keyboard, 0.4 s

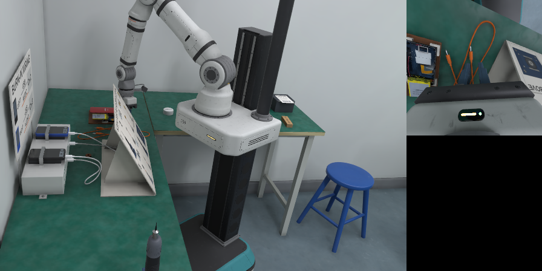R -250 769 1606, 9 99 -12, 59 -15 -80, 18. Base. Camera 828, 6 44 89, 99 -13 0

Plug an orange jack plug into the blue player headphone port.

> a10 f36 s3 e2
